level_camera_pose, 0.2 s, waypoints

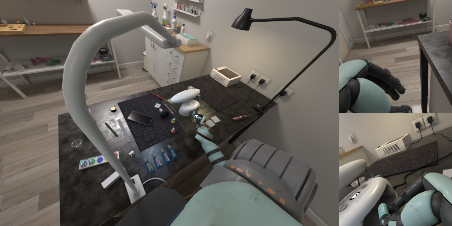R 228 542 495, -49 34 80, 85 0 52, 0, tips 13 29 105, 14 45 106, 5 37 59. L -458 461 -24, 37 82 44, 76 0 -64, 17, tips 13 -24 104, 20 -54 105, 6 -54 106. Base. Head -40 41. Camera 578, 8 74 67, 99 -11 0
R557636374451534580585500552000t500500500i500500500m500500500 L386615244537582544576500436017t500500500i500500500m500500500 B500500500 E500500

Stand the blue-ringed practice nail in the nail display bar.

R547633367442536573578499563000t500503500i501496499 Lm500499499 E501500
